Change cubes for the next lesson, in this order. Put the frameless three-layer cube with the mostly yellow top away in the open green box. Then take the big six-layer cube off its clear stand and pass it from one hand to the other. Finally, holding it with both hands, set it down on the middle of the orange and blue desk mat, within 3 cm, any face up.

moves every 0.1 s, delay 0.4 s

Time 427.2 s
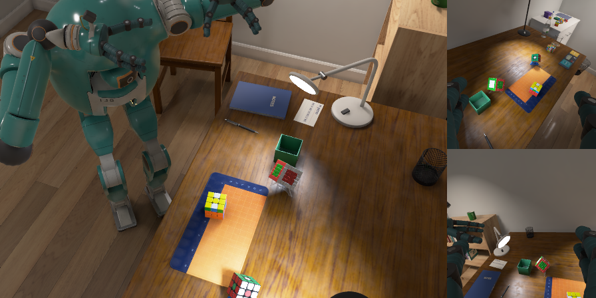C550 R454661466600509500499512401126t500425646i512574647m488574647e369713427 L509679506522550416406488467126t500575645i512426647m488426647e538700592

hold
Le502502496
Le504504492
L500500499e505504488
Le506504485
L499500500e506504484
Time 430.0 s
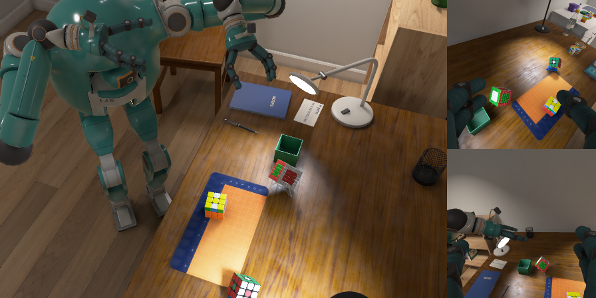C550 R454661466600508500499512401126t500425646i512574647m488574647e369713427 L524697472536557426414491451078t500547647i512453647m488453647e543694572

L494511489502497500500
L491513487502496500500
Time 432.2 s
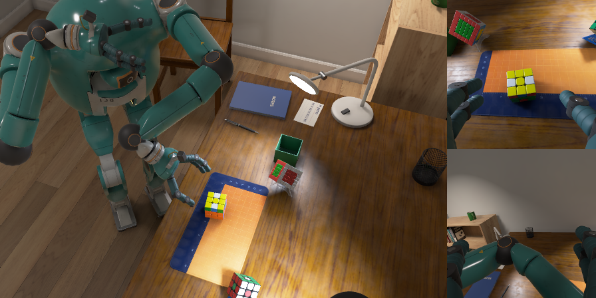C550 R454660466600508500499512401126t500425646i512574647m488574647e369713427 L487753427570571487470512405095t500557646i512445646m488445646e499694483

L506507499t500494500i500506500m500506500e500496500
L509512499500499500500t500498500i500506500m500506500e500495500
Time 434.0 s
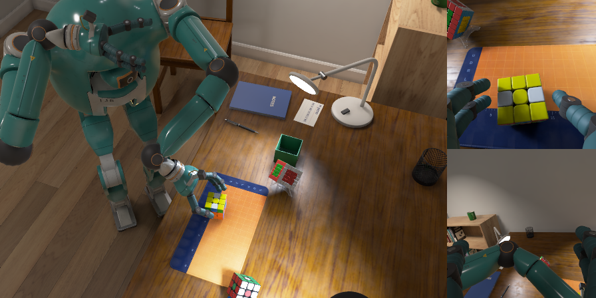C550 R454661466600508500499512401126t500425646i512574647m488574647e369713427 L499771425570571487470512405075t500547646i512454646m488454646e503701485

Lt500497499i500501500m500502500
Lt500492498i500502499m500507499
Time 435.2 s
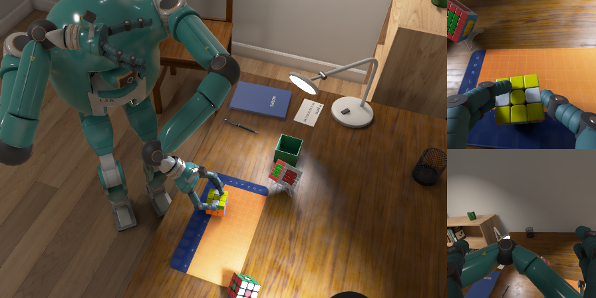C550 R454661466600508500499512401126t500425646i512574647m488574647e369713427 L501767428570571487470512405040t500530645i512482644m488464647e507697487

L529485542501504500500
L530485542501504500500
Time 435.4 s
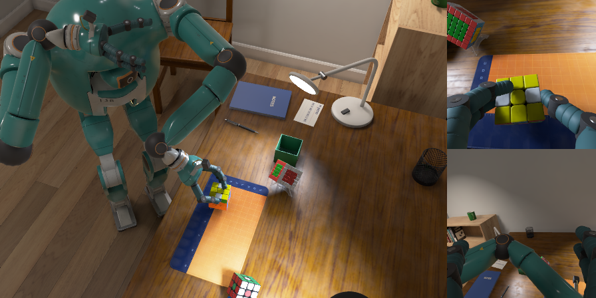C550 R454661466600508500499512401126t500425646i512574647m488574647e369713427 L504763433569571485468511406040t500530645i512483644m488464647e513693492

L529486542501504500500e530482548
L529486542500504500500
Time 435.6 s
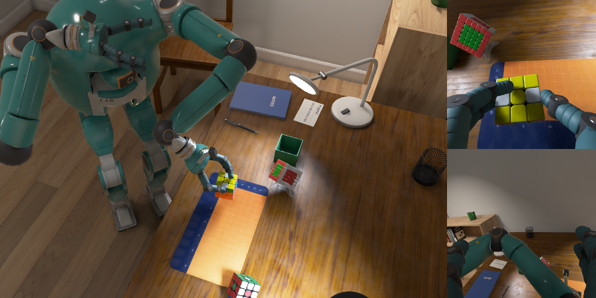C550 R454661466600508500499512401126t500425646i512574647m488574647e369713427 L510759441569571483465511407040t500530645i512483644m488464647e521689500

L529485541500504500500
L528487540501504500500
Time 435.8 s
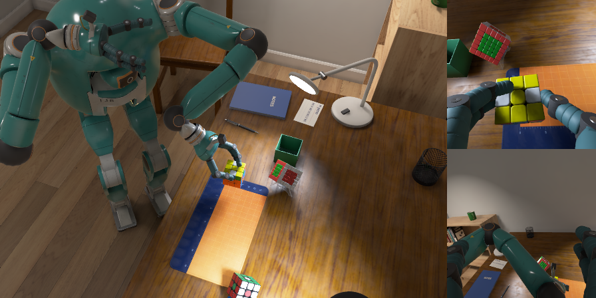C550 R454661466600508500499512401126t500425646i512574647m488574647e369713427 L514756448568571481463511408040t500530645i512483644m488464647e525688505

L525488536501503500500
L521489530500503500500
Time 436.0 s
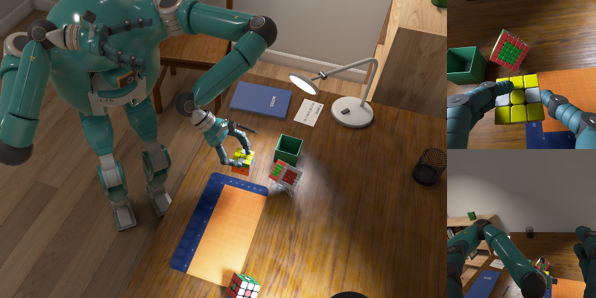C550 R454660466600508500499512401126t500425646i512574647m488574647e369713427 L522752459567571478459511410040t500530645i512483644m488464647e535682521

L515492523500502500500
L511494516500501500500
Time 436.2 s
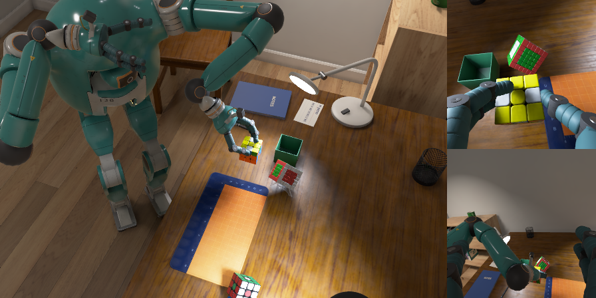C550 R454661466600508500499512401126t500425646i512574647m488574647e369713427 L527750466567571476456511411040t500530645i512483644m488464647e537681527

L506497508
hold
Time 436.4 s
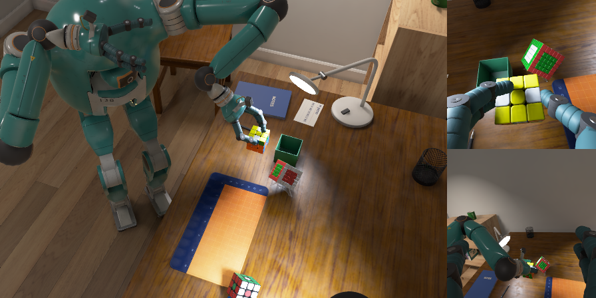C550 R454661466600508500499512401126t500425646i512574647m488574647e369713427 L534747476566571474454511412040t500530645i512483644m488464647e541679545

hold
L506501499
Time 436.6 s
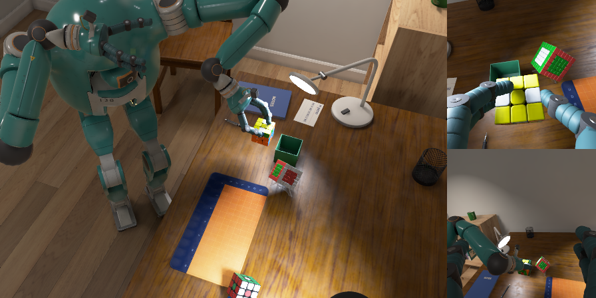C550 R454661466600508500499512401126t500425646i512574647m488574647e369713427 L536745479565571473452511413040t500530645i512483644m488464647e542679549

L514503498
L525505497501499500500
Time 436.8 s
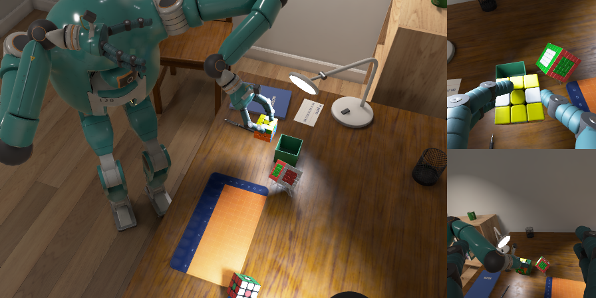C550 R454661466600508500499512401126t500425646i512574647m488574647e369713427 L538744481565571473452511413040t500530645i512483644m488464647e542679552

L533507496501499499500
L536509495501499499500
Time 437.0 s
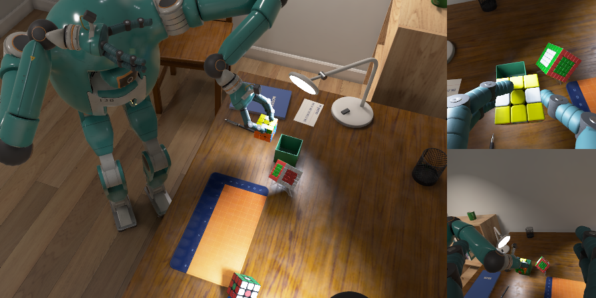C550 R454661466600508500499512401126t500425646i512574647m488574647e369713427 L538745481565571473452511413040t500530645i512483644m488464647e542679553

L532511496501498500500
L523513497e500501499
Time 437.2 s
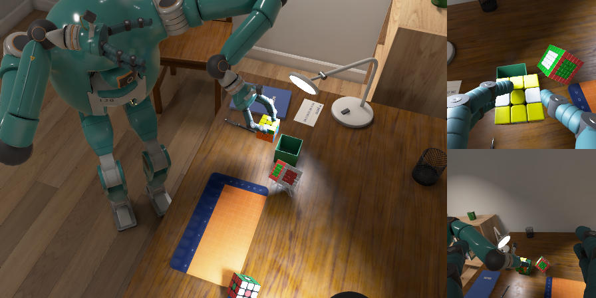C550 R454661466600508500499512401126t500425646i512574647m488574647e369713427 L542745481565571473452511413040t500530645i512483644m488464647e542680555

L513516499
L505517499
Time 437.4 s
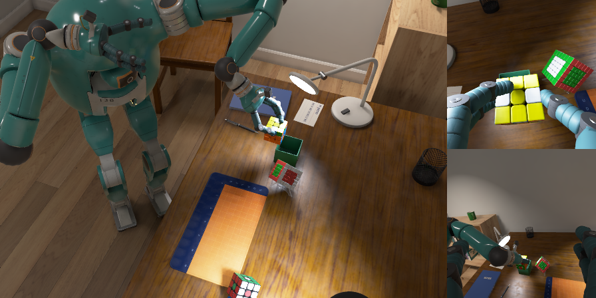C550 R454661466600508500499512401126t500425646i512574647m488574647e369713427 L550747480566571475453513412040t500530645i512483644m488464647e542680557

L501519500
L499520500
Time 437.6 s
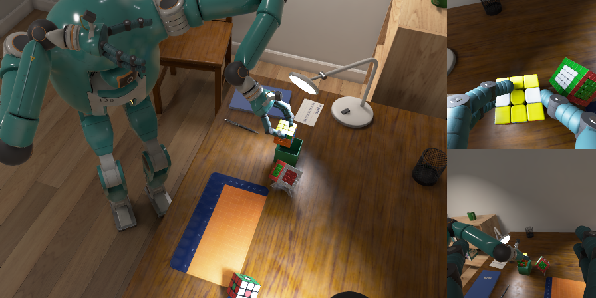C550 R454661466600508500499512401126t500425646i512574647m488574647e369713427 L555749479566571476454513412040t500530645i512483644m488464647e543681557

L499519500
L500516500
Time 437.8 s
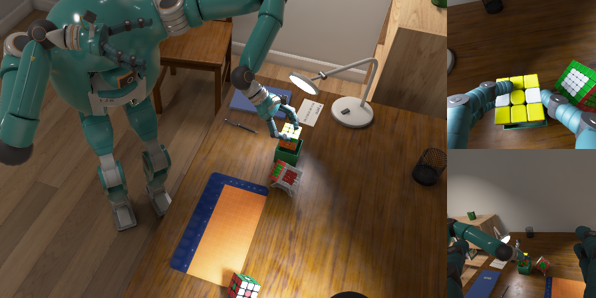C550 R454661466600509500499512401126t500425646i512574647m488574647e369713427 L558752479566571476455513412040t500530645i512483644m488464647e543681556

L500511500
L500506500
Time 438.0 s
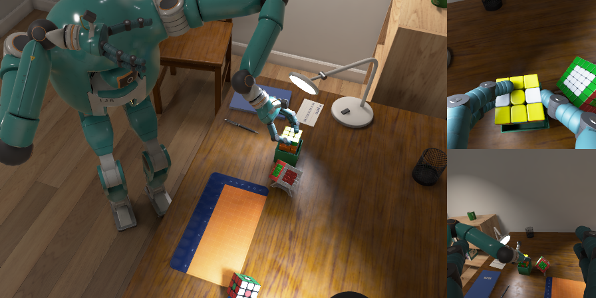C550 R454661466600508500499512401126t500425646i512574647m488574647e369713427 L559758479567571476455513412040t500530645i512483644m488464647e543683554

hold
hold
